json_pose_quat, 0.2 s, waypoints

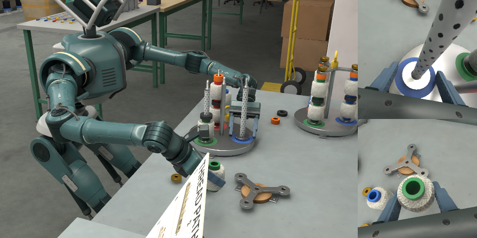R 645 -419 117, 56 48 -67, 65 -76 0, 57. L 631 -3 46, 12 -73 -67, -99 -17 0, 73. Base. Camera 879 -1309 698, -32 85 -41, 93 36 0
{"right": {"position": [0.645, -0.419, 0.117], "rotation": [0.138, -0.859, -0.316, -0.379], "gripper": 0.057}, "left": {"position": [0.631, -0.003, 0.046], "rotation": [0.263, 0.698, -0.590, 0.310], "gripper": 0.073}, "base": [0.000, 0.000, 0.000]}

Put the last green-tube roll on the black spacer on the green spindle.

{"right": {"position": [0.630, -0.378, 0.145], "rotation": [0.147, -0.855, -0.325, -0.377], "gripper": 0.047}, "left": {"position": [0.631, -0.002, 0.045], "rotation": [0.263, 0.699, -0.589, 0.310]}}
